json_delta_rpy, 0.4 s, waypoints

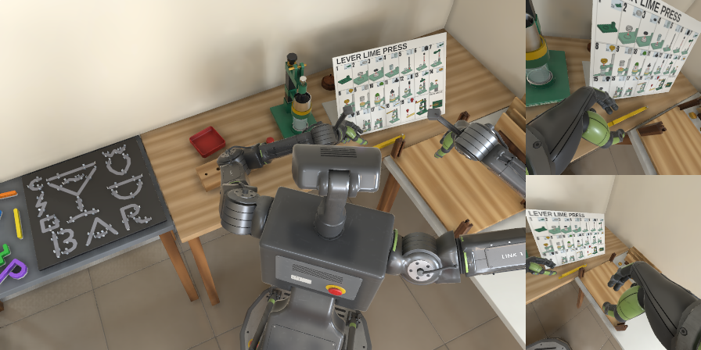R 341 -232 361, 9 24 -97, 94 -34 1, 30, tips 15 24 124, 24 70 125, 7 69 125, -10 41 66, -22 39 60. L 526 -23 110, 23 -78 -59, -83 -47 30, 39, tips 15 -20 124, 23 -74 125, 6 -74 125, -10 -40 66, -22 -39 59. Base. Camera -470 -24 1309, 53 19 -83, 30 -95 -3

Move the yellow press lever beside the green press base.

{"right": {"position": {"x": 0.1, "y": -0.3, "z": -0.1}, "thumb": {"thumb_x": 0.0, "thumb_y": -0.5, "thumb_z": 0.0}, "index": {"index_x": 0.0, "index_y": 0.3, "index_z": -0.2}, "middle": {"middle_x": 0.0, "middle_y": 0.1, "middle_z": 0.0}, "ring": {"ring_x": -0.1, "ring_y": 0.4, "ring_z": -0.1}, "little": {"little_x": 0.2, "little_y": 0.0, "little_z": 0.1}}, "left": {"position": {"x": 53.1, "y": -66.8, "z": -57.9}, "rotation": {"roll": 26.5, "pitch": -3.2, "yaw": 9.1}, "grip": 0.42, "thumb": {"thumb_x": 0.0, "thumb_y": 1.4, "thumb_z": -0.1}, "index": {"index_x": 0.0, "index_y": 0.2, "index_z": 0.2}, "middle": {"middle_x": 1.0, "middle_y": -0.6, "middle_z": -0.1}, "ring": {"ring_x": 0.0, "ring_y": 0.2, "ring_z": -0.3}, "little": {"little_x": 0.2, "little_y": 0.0, "little_z": 0.0}}}
